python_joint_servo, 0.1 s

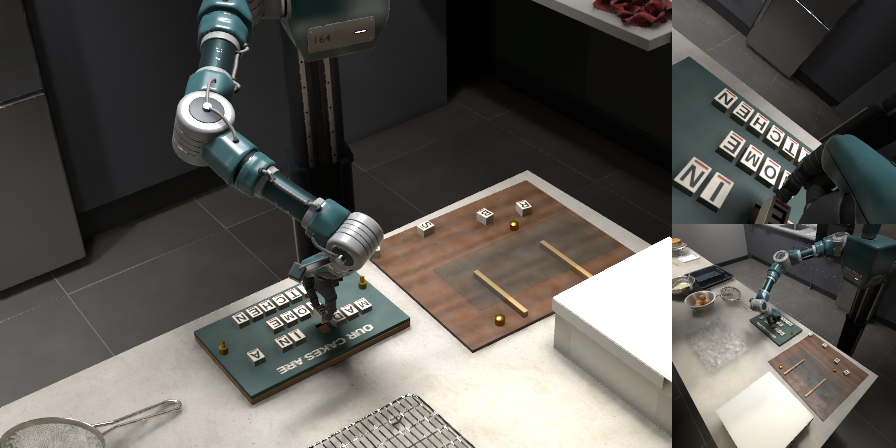R joints 73 27 -102 66 99 -100 -155, 496 -163 71, 0 0 -100, -96 -28 0, 14, tips 15 26 124, 16 64 125, 6 45 63, -10 43 56, -22 42 51. Torso joints 890. Base. Camera 1938 -491 1268, -80 20 -57, 29 95 -7
arm.servo_j([1.282, 0.465, -1.779, 1.158, 1.725, -1.745, -2.713])
arm.gripper.move(0.014)
arm.move_thumb(0.015, 0.026, 0.124)
arm.move_index(0.016, 0.064, 0.125)
arm.move_middle(0.006, 0.045, 0.063)
arm.move_ring(-0.010, 0.043, 0.056)
arm.move_little(-0.022, 0.042, 0.051)
torso.move(0.890)
base.move(0.000, 0.000, 0.000)

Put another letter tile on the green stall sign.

arm.servo_j([1.275, 0.473, -1.768, 1.151, 1.733, -1.739, -2.739])
arm.gripper.move(0.000)
arm.move_thumb(0.016, 0.038, 0.121)
arm.move_index(0.017, 0.052, 0.122)
arm.move_little(-0.021, 0.041, 0.051)
